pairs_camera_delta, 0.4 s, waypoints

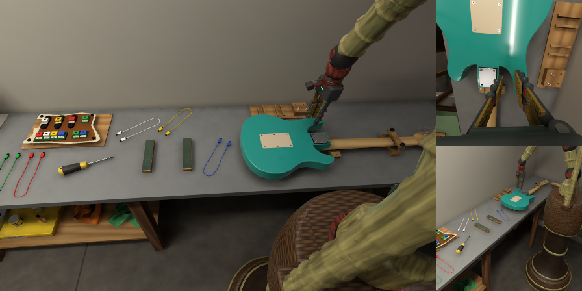R 398 -117 995, -3 63 78, -20 -77 61, 28. Base. Camera 832, 3 -62 -78

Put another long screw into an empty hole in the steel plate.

position x=-1 y=-39 z=+35 rotation rx=+1.8 ry=-29.6 rz=-36.9 grip=+4 | base forward=+1 left=+0 turn_left=+0.0
